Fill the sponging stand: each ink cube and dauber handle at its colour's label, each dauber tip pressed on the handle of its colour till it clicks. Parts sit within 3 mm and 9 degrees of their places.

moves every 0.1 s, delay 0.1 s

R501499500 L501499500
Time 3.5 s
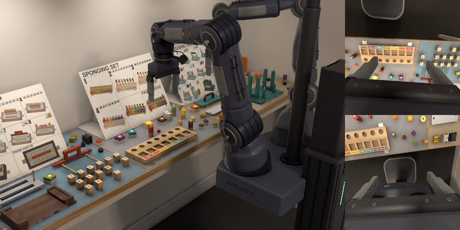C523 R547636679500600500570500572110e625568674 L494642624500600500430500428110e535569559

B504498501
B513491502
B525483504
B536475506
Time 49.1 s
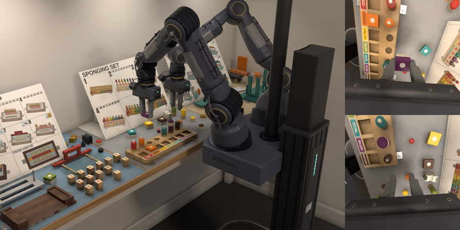C523 R506682699500600499426500568029e568584724 L479679666500600500421500561031e509574612

R498500550501502500500 L554500502500504500500
R497499552501502500500 L556501502500504500500
R498501551500503500500 L553505502500503500500
R498507546500503500500 L539520502500502499500
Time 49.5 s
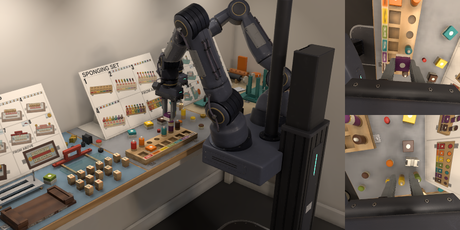C523 R504683720500600500429500570029e572586733 L501680667499600500424499565031e517571609

R498515539 L524535501
R498521523501502500500 L511537500
R500521508 L504528500
R501512499 L502515499
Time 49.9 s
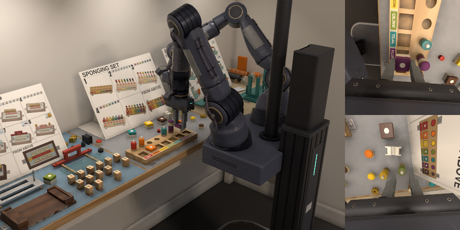C523 R503690734500600500431500572029e571591739 L510693668500600499425501566031e511573617

R502504499
hold
hold
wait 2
R500500499 L500499500
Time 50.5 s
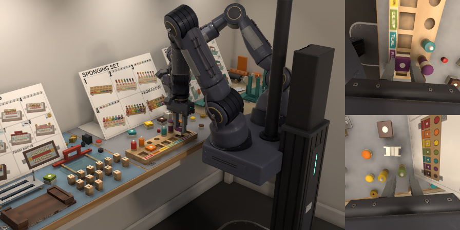C523 R504692734500600500431500573029e570592739 L510695667500600500425500566031e509574620

L499500500
hold
R501499499
L501499499
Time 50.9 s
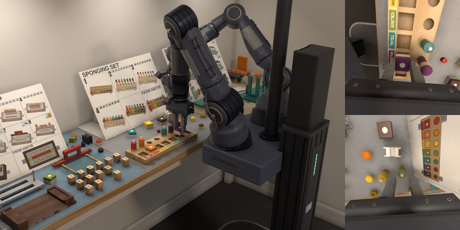C523 R503692733500600500431500573029e570592739 L509695667500600500425500566031e508574620

hold
R501504499 L501501500
R501514499 L501503500
R502520499 L501506500
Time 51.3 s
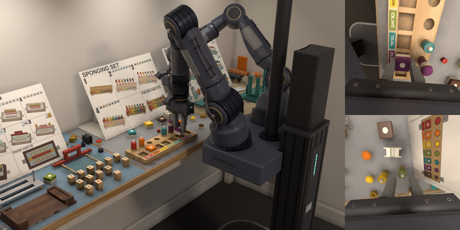C523 R504693733500600500431500573029e570592739 L509696667500600500425500566031e508574620

R502520500 L502509499
R501513500500500500471 L502510499
L501510500
L501508500
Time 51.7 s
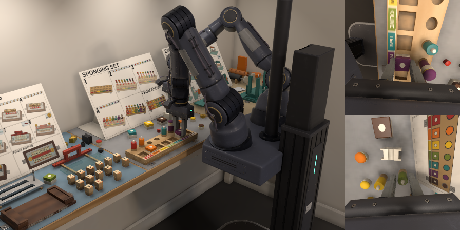C523 R504700733500600500431500572028e567595740 L510699667500600500425500566031e506575624

R501499500 L501504500
hold
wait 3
L501500499500500500510
L501500499500500500508
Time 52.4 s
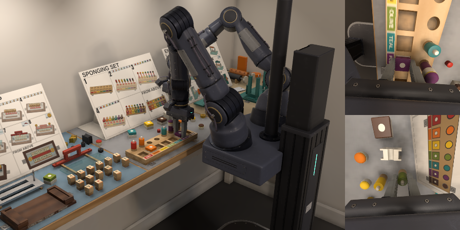C523 R504700733500600500431500573021e566595740 L510701667500600500425500566031e505576626

hold
hold
L501500500
hold
R501495500 L501494500
